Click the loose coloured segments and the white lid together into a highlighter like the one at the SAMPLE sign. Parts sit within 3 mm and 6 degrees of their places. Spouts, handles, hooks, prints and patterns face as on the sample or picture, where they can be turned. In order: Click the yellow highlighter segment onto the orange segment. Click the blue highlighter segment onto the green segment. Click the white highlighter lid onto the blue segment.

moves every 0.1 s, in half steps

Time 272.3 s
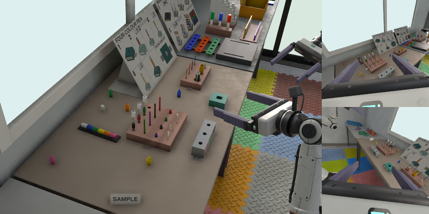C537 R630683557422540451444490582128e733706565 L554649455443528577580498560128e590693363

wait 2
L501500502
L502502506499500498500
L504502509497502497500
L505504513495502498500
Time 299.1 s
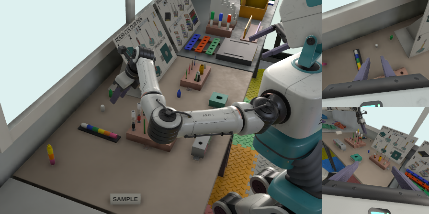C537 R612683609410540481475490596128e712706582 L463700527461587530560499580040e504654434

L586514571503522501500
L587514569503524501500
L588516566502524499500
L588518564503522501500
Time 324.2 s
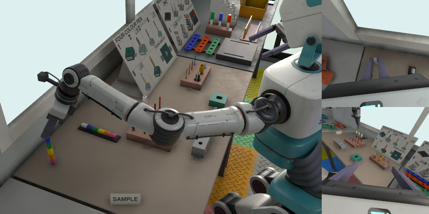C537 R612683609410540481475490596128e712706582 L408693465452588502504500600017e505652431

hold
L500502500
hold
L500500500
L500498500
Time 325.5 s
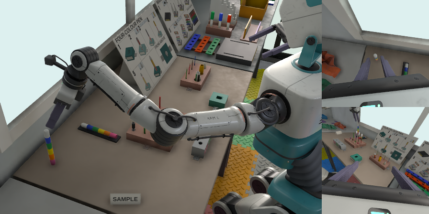C537 R612683609410540481475490596128e712706582 L417678464452588502505500600040e507651427

L552480497
L535488497
L517496500
hold
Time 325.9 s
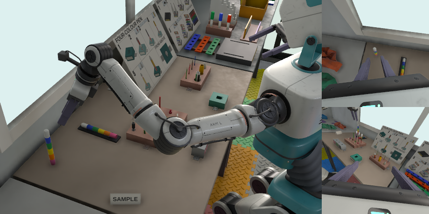C537 R612683609410540481475490596128e712706582 L426675464452588502505500600040e509653422

hold
hold
hold
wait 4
L502500499
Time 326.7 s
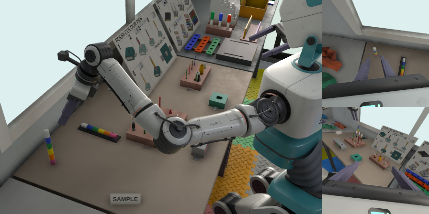C537 R612683609410540481475490596128e712706582 L426675464453588502505500600040e509653423

hold
hold
hold
hold
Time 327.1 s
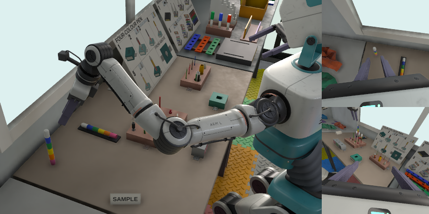C537 R612683609410540481475490596128e712706582 L426675464453588502505500600040e509653422

hold
hold
hold
hold
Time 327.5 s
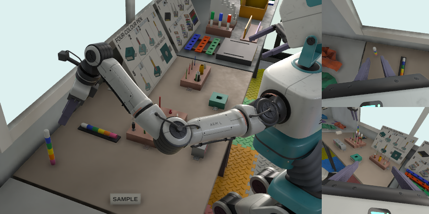C537 R612683609410540481475490596128e712706582 L426675464453588502505500600040e509653422

done
